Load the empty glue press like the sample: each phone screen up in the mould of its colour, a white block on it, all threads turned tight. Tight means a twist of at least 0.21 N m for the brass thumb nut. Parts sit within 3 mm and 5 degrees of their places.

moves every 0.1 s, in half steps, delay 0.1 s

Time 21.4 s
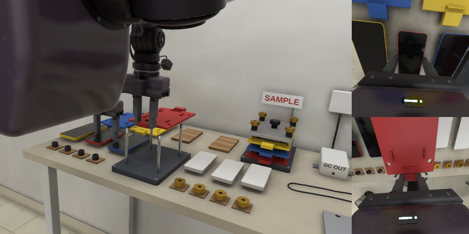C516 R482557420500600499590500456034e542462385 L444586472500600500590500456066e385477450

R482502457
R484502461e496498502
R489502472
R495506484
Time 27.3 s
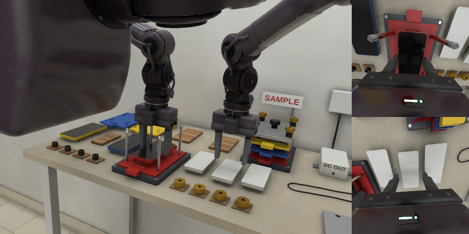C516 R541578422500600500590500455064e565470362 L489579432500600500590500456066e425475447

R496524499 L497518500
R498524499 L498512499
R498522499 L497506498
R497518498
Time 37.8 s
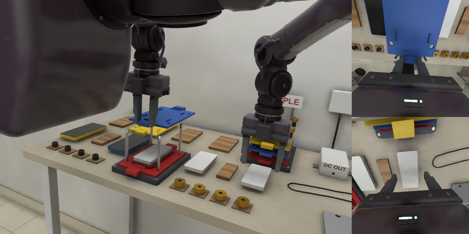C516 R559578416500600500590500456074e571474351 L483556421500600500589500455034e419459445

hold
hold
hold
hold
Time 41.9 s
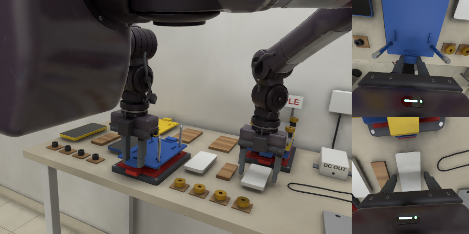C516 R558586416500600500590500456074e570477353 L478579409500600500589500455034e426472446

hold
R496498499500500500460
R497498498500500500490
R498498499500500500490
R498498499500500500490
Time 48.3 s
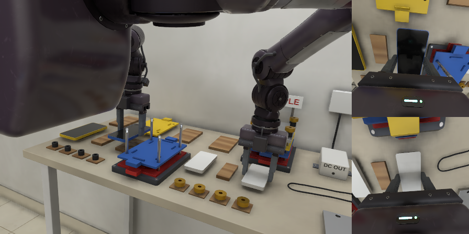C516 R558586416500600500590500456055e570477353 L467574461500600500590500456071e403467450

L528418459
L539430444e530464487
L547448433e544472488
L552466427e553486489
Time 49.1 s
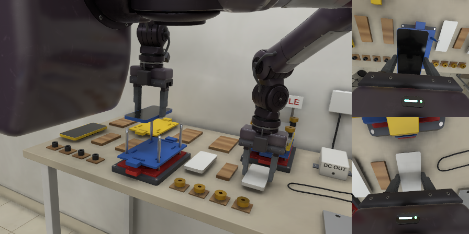C516 R558586416500600500590500456055e570477353 L485555437500600500590500456071e417458445

L510568483e530542503
L500556493e518534503
L497538498e510526503
L497524498e506518502
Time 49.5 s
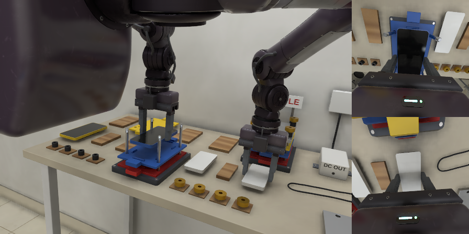C516 R558586416500600500590500456055e570477353 L489569432500600500590500456071e424466446

L497510500e506506499
hold
hold
hold
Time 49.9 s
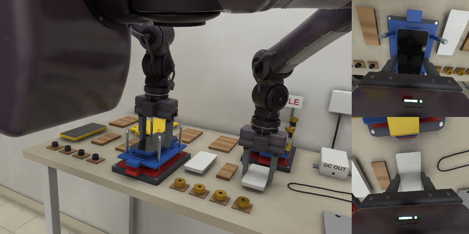C516 R558586416500600500590500456055e570477353 L489573432500600500590500456071e424468446

L497508498
L497518498
L498518499
L498514499501500498511
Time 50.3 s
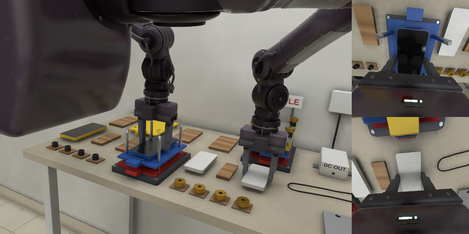C516 R558586416500600500590500456055e570477353 L489576432500600500590500456071e425469446

L498508499
hold
hold
L496500499500500500500
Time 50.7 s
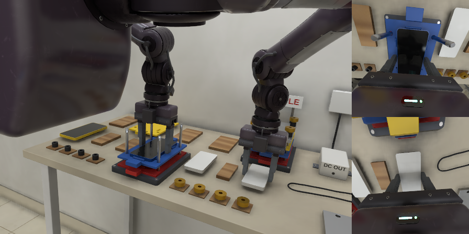C516 R558586416500600500590500456055e570477353 L489577432501600500590500456081e425471446

hold
hold
hold
R497478500 L498480499
R493458500 L496458502
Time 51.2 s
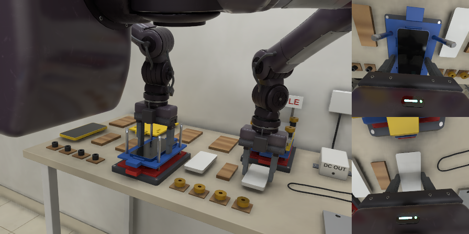C516 R558585416500600500590500456055e570477353 L489577432500600500590500456082e425471446

R473446502 L491438516
R450440507 L485430534500500500471
R425442517 L477438558
R410450520 L471452578
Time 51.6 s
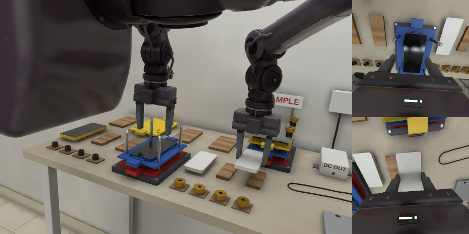C516 R551573417500600500590500456055e570473352 L487564438501600500589500455082e420464446

R404454521e474478548 L469470592e470480500
R404456521e470474550 L468482593
R403456520e465476554 L468492593
R403458520e455464557 L468500593
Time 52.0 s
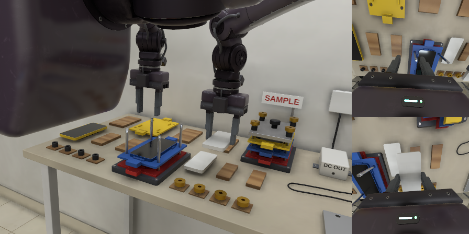C516 R530563423500600500590500456055e565468361 L480558458500600500590499455053e412459447

R401460519e451466556 L466512592
R400464520e451480556 L467524590
R399476522e443488560 L473544577
R400492520e433482560 L480558560e517556510
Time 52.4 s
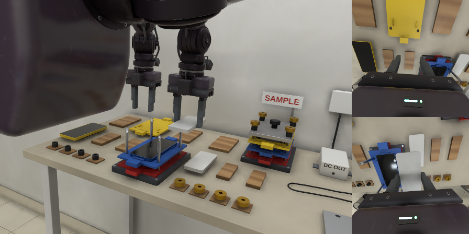C516 R508555427500600500590500456055e555461373 L474562479500600499590499456053e411461448

R412518517e437498555 L488560536e516560509
R429544515e447522551 L494554515
R457558508 L498542503
R482556501 L500528497
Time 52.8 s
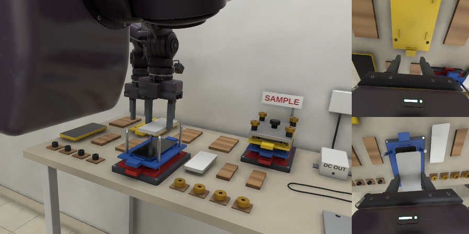C516 R490562432500600499590500456055e542461385 L471575487500600499590499455053e413472450

R497544498 L502514494
R500528497
R500512497
hold
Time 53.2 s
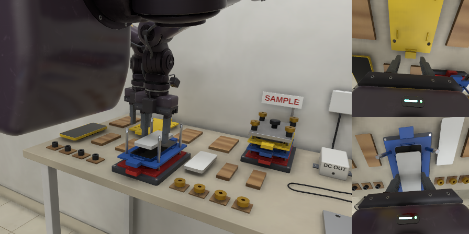C516 R489571432500600500590500456055e539467389 L471578486500600500590500455053e414474450

hold
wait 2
R502500497
R504500498 L501498496
hold
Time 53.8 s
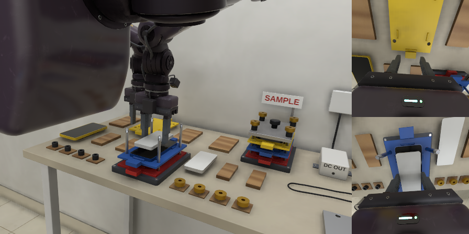C516 R489571432500600500590500456055e539468389 L471578486500600500590500456053e414474450

hold
hold
R500508497 L500508497
R500518497 L501520496
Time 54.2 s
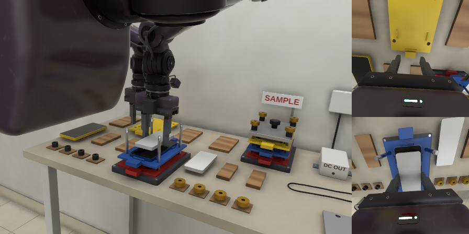C516 R489571432500600500590500456055e539468389 L471578486500600500590500456053e414474450

R500520497 L501526496
R500514497 L500524497
R500506497 L500520497e507530500
L500516497e506530499
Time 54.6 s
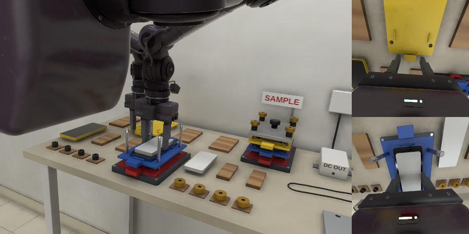C516 R489575432500600500590500456055e539470390 L472584486500600500589500455053e415477450

hold
L500500497
R501500498500500500512 L500498497502498501460
L500500497502498501460
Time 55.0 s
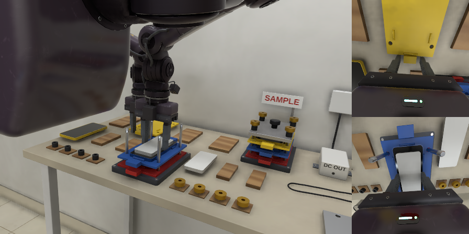C516 R489575432500600500590500456055e539471390 L472586486500600500590500456053e415481450

L500498497500500500460
hold
L498498499500500500460
L500498497500500500465
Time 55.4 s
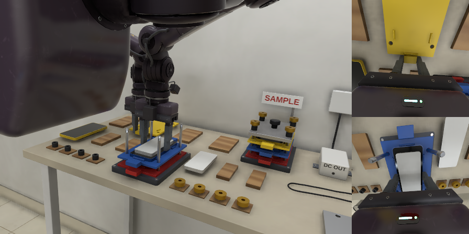C516 R489576432500600500590500456067e539471390 L472586486500600500590500456034e415481450

L500498497
R500498497
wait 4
R502480497 L500480497
R508460496 L500460497
R534456495 L500436493
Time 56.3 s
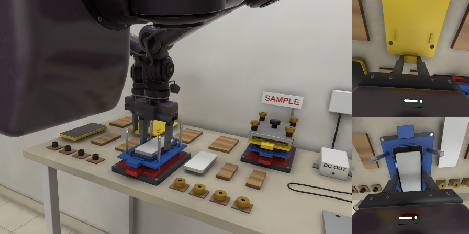C516 R489574432500600500590500456067e539470389 L471585486500600500590500456034e415480450

R563462492e537474467 L502422481
R588474489e547476457 L506412465
R603486489e551486451 L511414446
R607494490e546492452 L515430426
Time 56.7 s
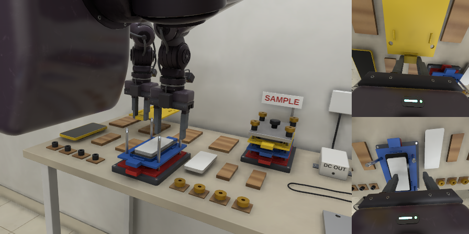C516 R502566431500600500590500456067e547464382 L472569482500600500590500456034e410470450

R606498492 L517448410
R594512491 L516468402
R579526491 L516482398e506482495
R549532494 L515490396e516476492
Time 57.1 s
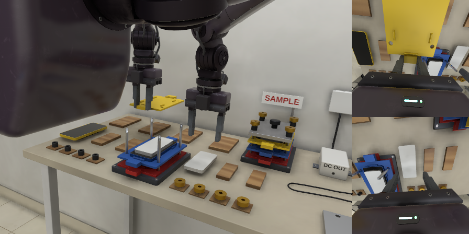C516 R525566430499600500590500456067e557463371 L476557464500600500590500456034e406464449

R521530498 L515496396e523484492
R507518498 L515500396e526496495
L516500398
L515500404
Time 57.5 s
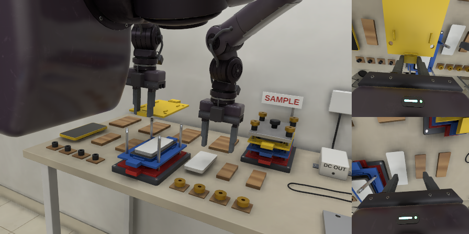C516 R532573429500600499590500456067e559466370 L479556441500600500590500456034e410460447

L512500417500502500500
L509500437
L507500458
L501498478
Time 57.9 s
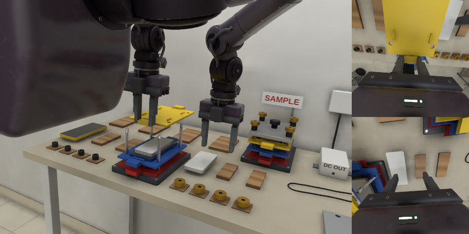C516 R532573429500600500590500456067e559466370 L483556423499600500590500455034e418461446

hold
hold
L497498500501500498500
hold
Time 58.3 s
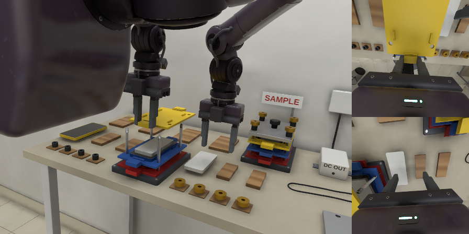C516 R532573429500600500590500456067e559466370 L483556420499600499590500456034e419462446

hold
R496500499
L497498500
R496498499
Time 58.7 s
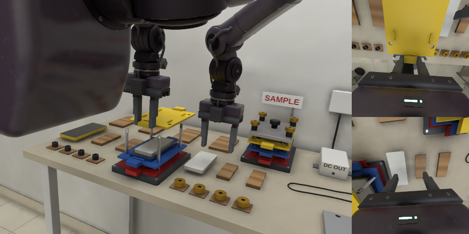C516 R532573429500600500590500456067e559466370 L483556420500600499590500456034e419462446

hold
hold
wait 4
L491500486
L483502470e501486496
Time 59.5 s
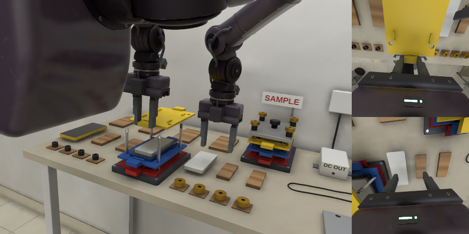C516 R532573429500600500590500456067e559466370 L483556421500600499590500456034e419462446

L480504460e507476490
L478502456501500498500e505486494
L480502463e504500498
L486502475e503502500
